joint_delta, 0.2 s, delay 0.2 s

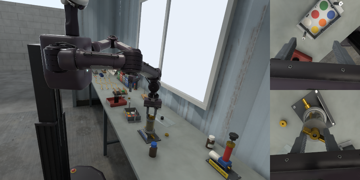R joints 92 2 -113 66 -70 11 71, 534 9 156, 0 0 -100, -99 10 0, 37. L joints 119 61 -125 117 -75 7 107, 420 288 242, 0 0 -100, -57 -82 0, 80. Torso joints 829. Base. Camera 359 -848 626, 6 94 -32, 100 -4 7

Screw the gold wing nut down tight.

R497501505497496497521521 B500500500
